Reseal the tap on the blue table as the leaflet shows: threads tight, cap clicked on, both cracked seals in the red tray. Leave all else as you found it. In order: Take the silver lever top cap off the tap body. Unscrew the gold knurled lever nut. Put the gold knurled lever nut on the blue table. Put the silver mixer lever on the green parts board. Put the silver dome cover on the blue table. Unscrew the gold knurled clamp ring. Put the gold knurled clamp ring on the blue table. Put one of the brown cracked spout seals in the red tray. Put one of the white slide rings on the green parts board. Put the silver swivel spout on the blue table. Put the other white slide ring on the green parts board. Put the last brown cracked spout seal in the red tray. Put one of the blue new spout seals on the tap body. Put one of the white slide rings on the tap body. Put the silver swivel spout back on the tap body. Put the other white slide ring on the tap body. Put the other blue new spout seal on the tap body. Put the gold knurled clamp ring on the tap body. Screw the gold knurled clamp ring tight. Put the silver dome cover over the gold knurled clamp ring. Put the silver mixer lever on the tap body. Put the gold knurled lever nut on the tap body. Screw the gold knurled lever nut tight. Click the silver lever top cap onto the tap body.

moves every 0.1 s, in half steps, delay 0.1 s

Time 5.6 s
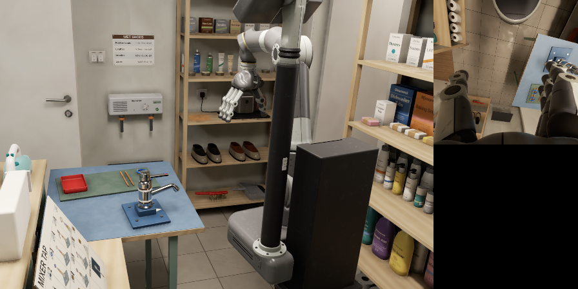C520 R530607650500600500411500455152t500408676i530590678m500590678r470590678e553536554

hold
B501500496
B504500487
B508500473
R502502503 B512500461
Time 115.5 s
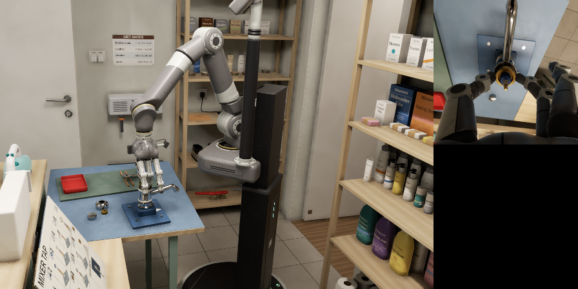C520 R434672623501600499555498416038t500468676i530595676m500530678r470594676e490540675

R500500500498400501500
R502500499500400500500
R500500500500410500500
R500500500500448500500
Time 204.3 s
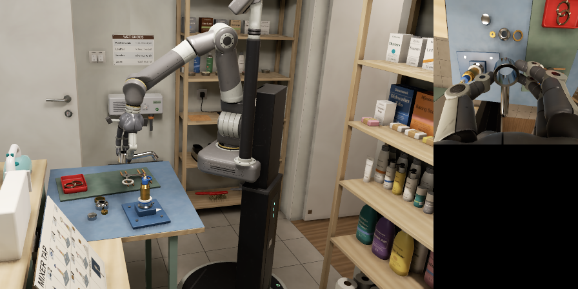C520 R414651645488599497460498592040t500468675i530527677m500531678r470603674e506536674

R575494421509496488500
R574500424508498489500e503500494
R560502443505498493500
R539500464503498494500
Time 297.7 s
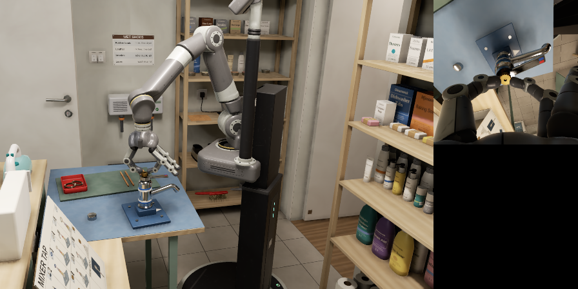C520 R434663623504600499600496496015t500479659i530625657m500517661r470624657e491539681

R497502499500538500500t500507496i500494505m500489493r500493506
R498500501500576500500t500507496i500492506m500487492r500493506e513496490
R500500500500594500500t500508496i500492506m500485492r500492506
R500500500500598500500i500492506r500492506
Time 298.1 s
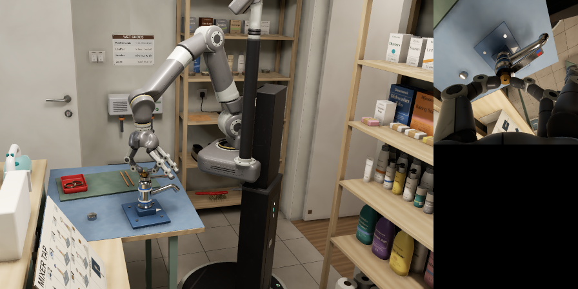C520 R434663623504600498594496466015t500479658i530619661m500517661r470619662e492539679

R498500501500598500500t500509496i500492505r500492506
R498500501500596500500i500492505r500492505
R498500501500596500500i500492505r500492505
R498500501500594500500i500492505r500493504
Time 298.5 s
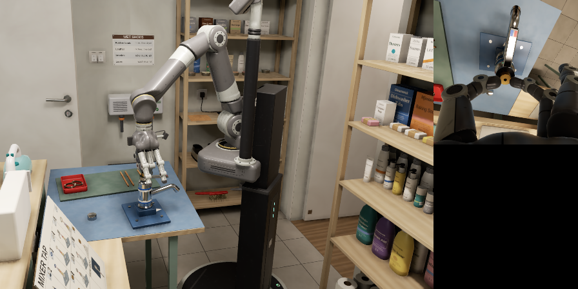C520 R434663623501600497545496411015t500479658i530609668m500517661r470610669e494538678

R498500501500592500500t500508496i500492505r500493504
R498500501500592500500i500491504r500494503
R499500503500592500500
R499500503500592500500i500494502r500496502
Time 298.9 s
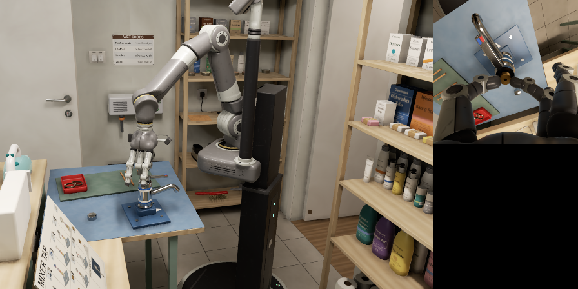C520 R434663622499600497473497404015t500479658i530600674m500517661r470601674e496538677

R499500503500592500500r500496502
R501500502498592501500
R501500502498592501500
R501500502500592500500
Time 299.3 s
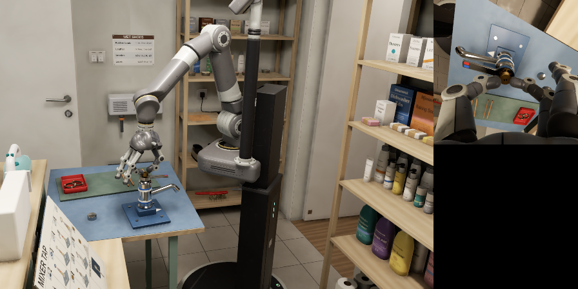C520 R434663623497600498416496446015t500479658i530595676m500517661r470597676e498537676

R501500502500592500500
R501500502500592500500
R501500502499594498500
R501500502499596498500e506502485
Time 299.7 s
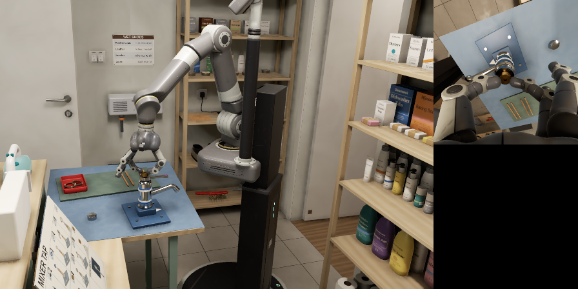C520 R434663623496600501401496515015t500479658i530594676m500517661r470596676e498538674

R501500502500596500500
R501500502501596502500
R501500502500596500500
R503500501500598500500
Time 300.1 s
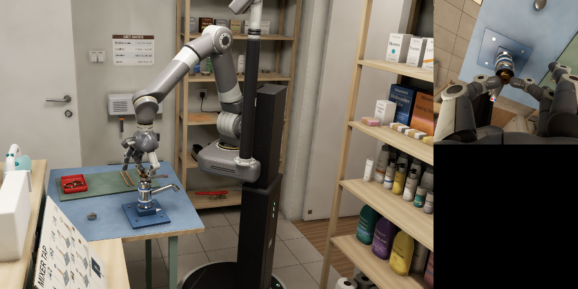C520 R434663623498600503438496579015t500479658i530594676m500517661r470596676e499538672

R503500501500600500500
R502500499500600500500
R500500500500602500500
R500500500500602500500
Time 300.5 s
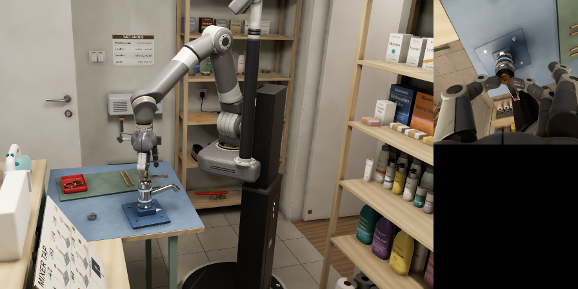C520 R434663623500600503511497599015t500479658i530594676m500517661r470596676e499539670

R500500500500594500500
R500500500500556500500
hold
R500500500500502500500
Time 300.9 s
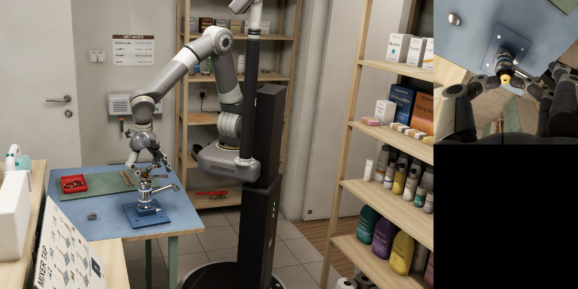C520 R434663623502600502569497572015t500479658i530594676m500517661r470596676e500539668

hold
hold
Rt500506497m500488494r500499500
R500500500500502500500t500502499m500496498
R500500500500506500500t500499500m500501500r500501500
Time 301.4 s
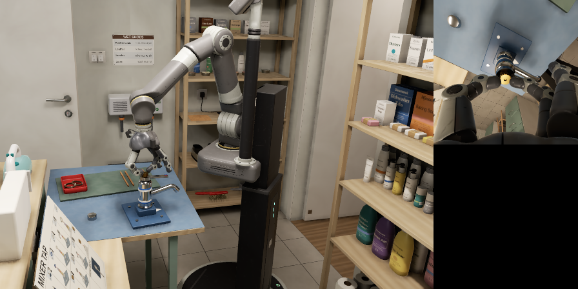C520 R434663623502600502570497572015t500479658i530594676m500517661r470595676e500539668

R500500500500498500500t500498500m500502500r500501500
R500500500500458500500t500496500m500504500
R500500500500416500500t500495500i500506498m500506500r500505497
R500500500500400500500t500497500i500517491r500515491
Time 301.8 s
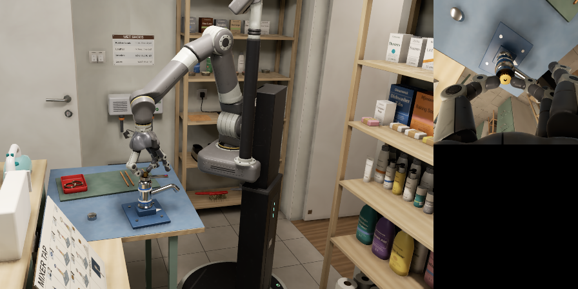C520 R434663623502600503553497585020t500477658i530595676m500520661r470596676e500539668

R500500500500398500500i500517490m500503499r500517490
R500500500500398500500i500516490m500501499r500518488
R501500502500398500500i500512491r500514489
R501500502500398500500i500509494r500511491
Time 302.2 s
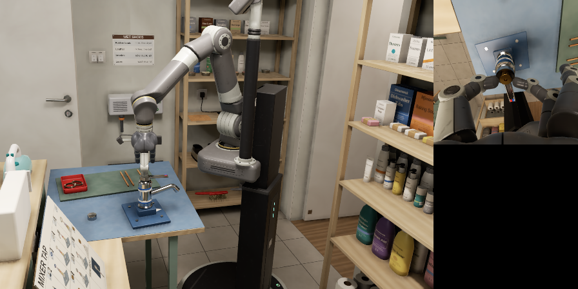C520 R434664623499600503476497597026t500474658i530614665m500523660r470615665e499538671

R500500500500400500500i500507495r500507494
R500500500500404500500i500505496r500504497
R501500502500406500500i500504497e505498504
R499498503500408500500
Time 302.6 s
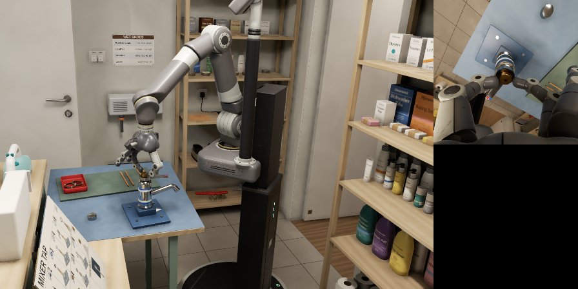C520 R434664623497600502415497552026t500474658i530622659m500523660r470624657e498538673

R500498500500408500500
R500500500500408500500
R500500500500408500500
R500500500500410500500
